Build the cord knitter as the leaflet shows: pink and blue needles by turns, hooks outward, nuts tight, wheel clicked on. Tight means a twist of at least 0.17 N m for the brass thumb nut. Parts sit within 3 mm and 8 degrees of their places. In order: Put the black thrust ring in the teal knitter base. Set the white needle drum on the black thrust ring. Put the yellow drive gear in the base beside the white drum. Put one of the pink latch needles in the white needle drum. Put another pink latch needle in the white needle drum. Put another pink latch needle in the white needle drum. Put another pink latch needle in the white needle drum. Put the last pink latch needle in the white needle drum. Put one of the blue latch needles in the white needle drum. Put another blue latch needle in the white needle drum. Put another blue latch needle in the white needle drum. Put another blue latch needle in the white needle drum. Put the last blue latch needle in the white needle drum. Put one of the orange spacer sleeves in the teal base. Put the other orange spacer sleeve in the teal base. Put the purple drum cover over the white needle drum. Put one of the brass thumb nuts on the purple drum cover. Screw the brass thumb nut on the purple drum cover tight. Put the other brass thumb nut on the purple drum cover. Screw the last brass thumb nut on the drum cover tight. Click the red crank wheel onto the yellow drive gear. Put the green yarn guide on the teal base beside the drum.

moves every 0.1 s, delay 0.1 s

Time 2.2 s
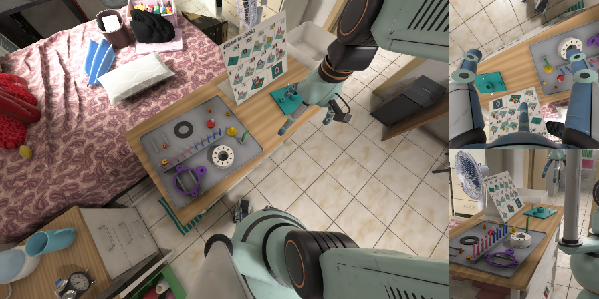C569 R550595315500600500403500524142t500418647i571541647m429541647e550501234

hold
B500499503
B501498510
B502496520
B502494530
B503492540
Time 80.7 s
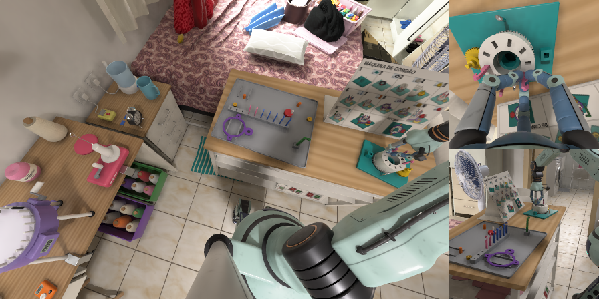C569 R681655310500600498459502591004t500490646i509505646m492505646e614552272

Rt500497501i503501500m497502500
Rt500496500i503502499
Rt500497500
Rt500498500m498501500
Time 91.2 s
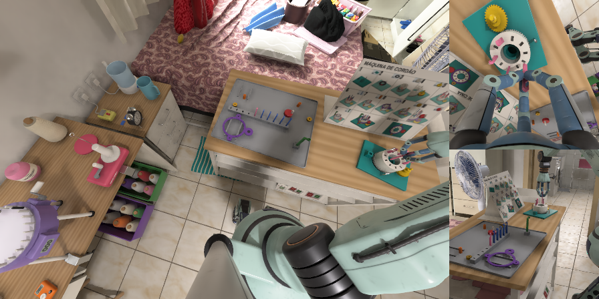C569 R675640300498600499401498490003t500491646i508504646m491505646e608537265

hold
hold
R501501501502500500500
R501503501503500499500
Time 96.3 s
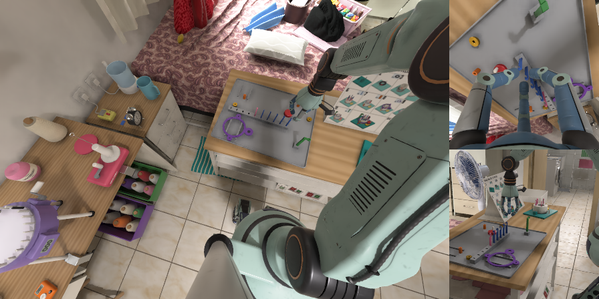C569 R571641348500600501401500484020t500482647i515509646m485509647e558522282

R442500527500499500500
R443501527
R451505523500499501500
R462509518
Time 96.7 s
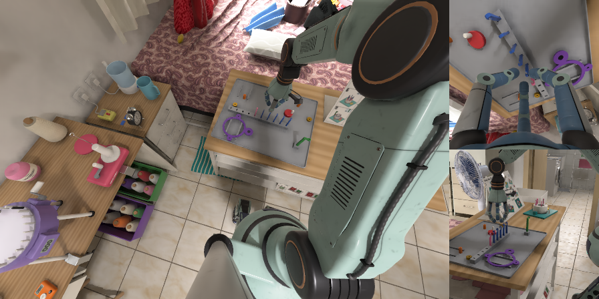C569 R545641359501600500402501482020t500482647i515509646m485509647e548528288

R478513511501499501500
R491514505
R498510501
hold
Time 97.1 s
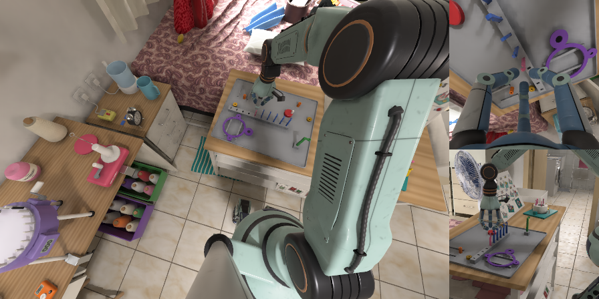C569 R534646364500600500402500481020t500482647i515509646m485509647e543533294

hold
hold
R501505499
R502512498
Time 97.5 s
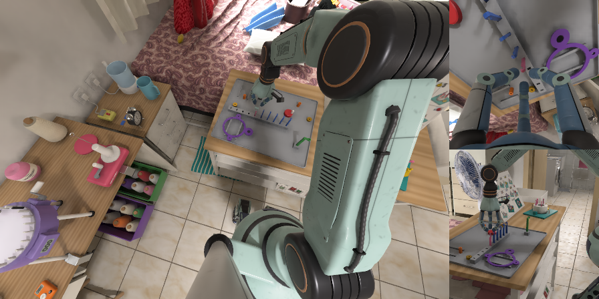C569 R534647364500600501402500481020t500482647i515509646m485509647e543533294

R502521498499500500500
R501526499
R500523501
R500516500
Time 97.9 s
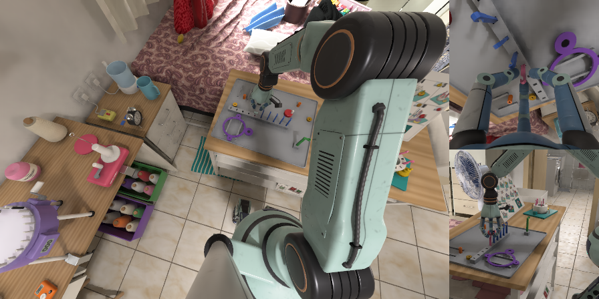C569 R535656364500600499402500481020t500482647i515509646m485509647e543537297

R500508500
R500502500
hold
Rt500506500i497498500m504498500
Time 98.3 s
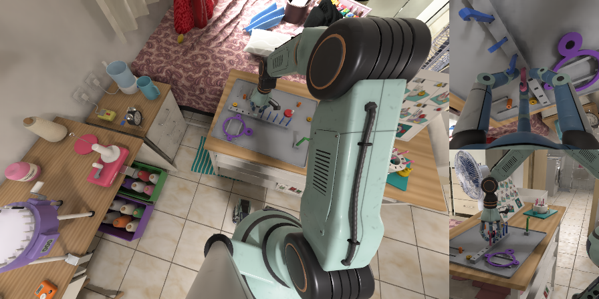C569 R535659364500600500402500481020t500482647i515509646m485509647e542540299

hold
Rt500506500i496498500m504498500
Rt500506500i496498500m505497500
Rt500506500i496498500
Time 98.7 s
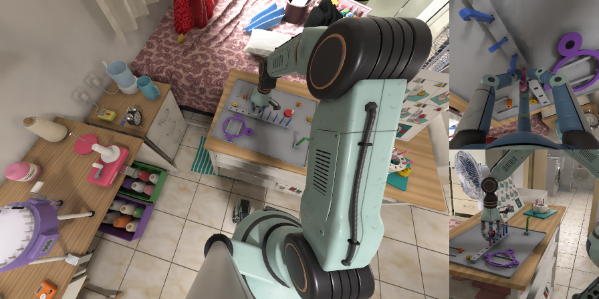C569 R535659364500600500402500481010t500488647i512507646m488507647e543540299

Rt500506500i496497500m505497500
R500499500t500500499i496497500m500500499
R500495500i496497500
R500488500t500506497i497498498m506496497
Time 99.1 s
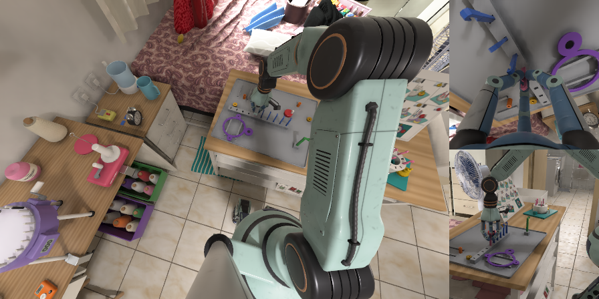C569 R535658364500600500402500481005t500491648i509505647m490507648e543539298

R500479500t500509497i496498497m509494496
R500475500t500507498i499500498m507495497
R500477500t500505498i498499498m505495497
R500484500m505494497
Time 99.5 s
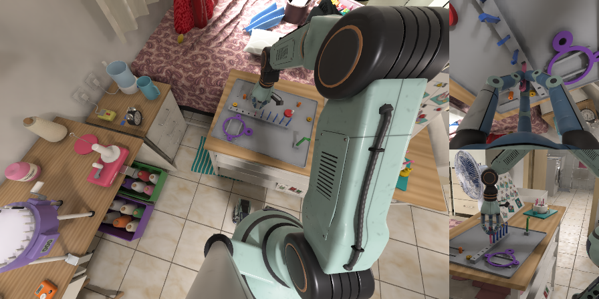C569 R535650364500600500402500481002t500493647i507505646m491507647e543535295

R500492500
hold
hold
R500493500
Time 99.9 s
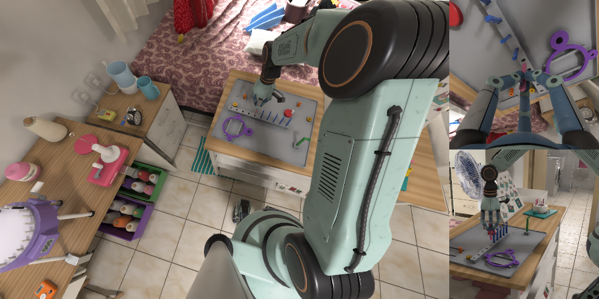C569 R535646364500600500402500481002t500493647i507505646m491507647e543533294

R500483500t500505498m505493497
R503471499500501500500
R507464496500504500500m506493496
R519469490500512500500m506493496
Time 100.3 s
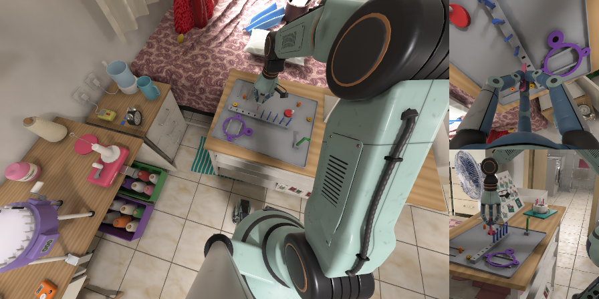C569 R536637363500600500402500483002t500493647i507505646m491506648e543530291

R532482484500519500500t500506497
R543491480499524500500m506492496
R547497477499527500500
R549500476499529500500
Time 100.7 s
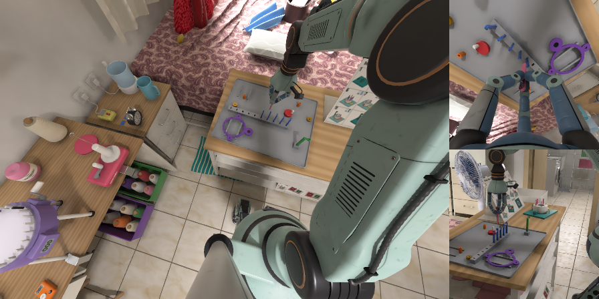C569 R550630356499600500401499512002t500493647i507505645m491506648e549523283

R549500475499529500500
R549500475499530500500
R548500476499529499500
R549500476499529499500
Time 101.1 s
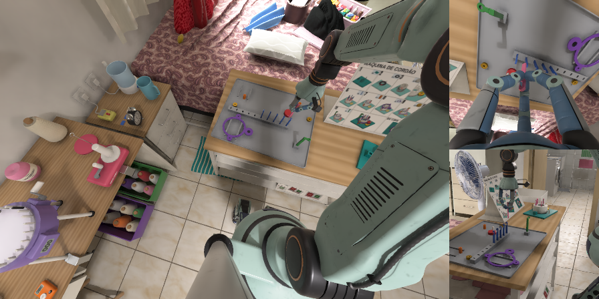C569 R572630346498600500416499554002t500493647i507505645m491506648e557518277

R549500476499529500500
R550500475499529500500
R549500476499528499500
R549500476499529499500
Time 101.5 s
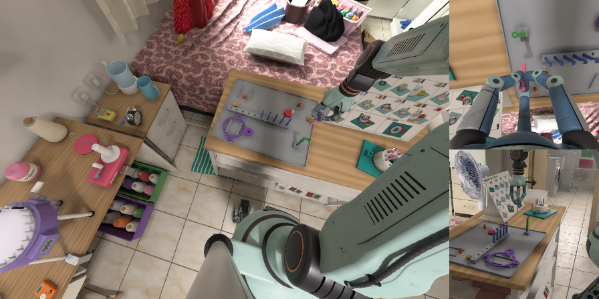C569 R593630335498600500446499584002t500493647i507505645m491506648e565517272

R549500475499529499500i499500500m507492495
R548500476499529500500
R549500476499529500500
R550500476499529499500
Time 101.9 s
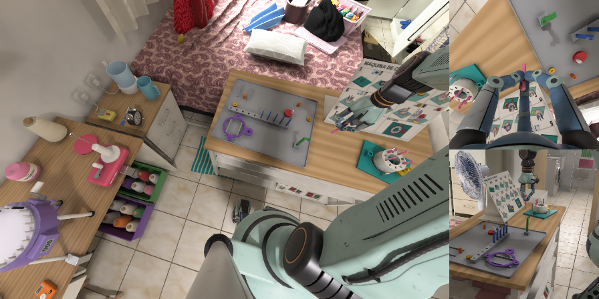C569 R615630325497600499488500599002t500493647i507505646m491506647e573517269

R549500475499529499500
R548500476499529499500
R549500476499529499500
R549501475499529500500
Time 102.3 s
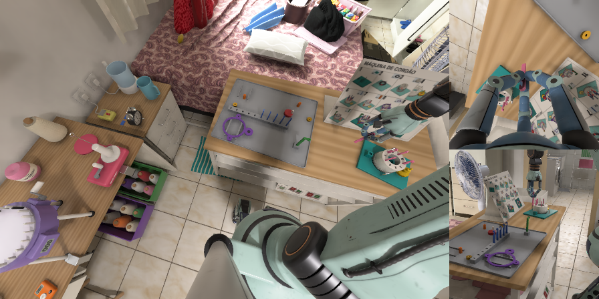C569 R636630315498600499531501595002t500493647i507505646m491506647e582520266

R549500475499529500500
R549500475498529499500
R549500476498529499500
R549501476499528499500
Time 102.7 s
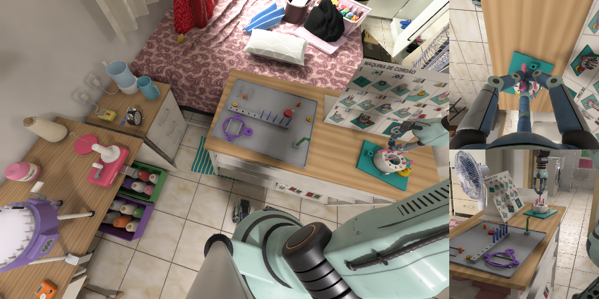C569 R658630304497600499569503572002t500493647i507505646m491506647e594525264

R548501476499528499500
R544503478499526500500
R536507482499521500500
R523517489499514499500
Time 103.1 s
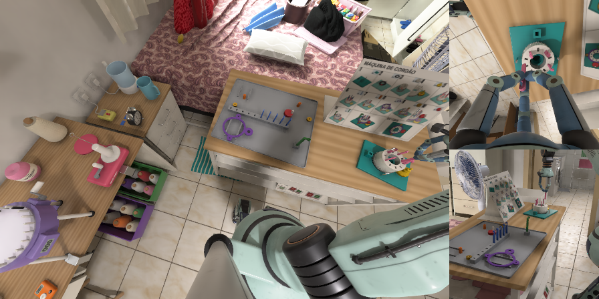C569 R677631294496600499592504540002t500493647i507505646m491506647e606533261

R511526495500507499500
R504526499
R501519500
R500510500
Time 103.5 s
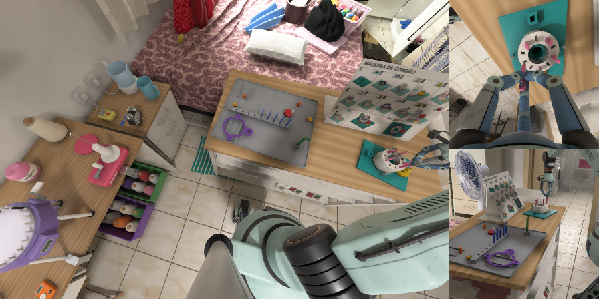C569 R682641292496600499595504531002t500493647i507505646m491506647e612540261

hold
hold
hold
R499501501499500498500
R499502502
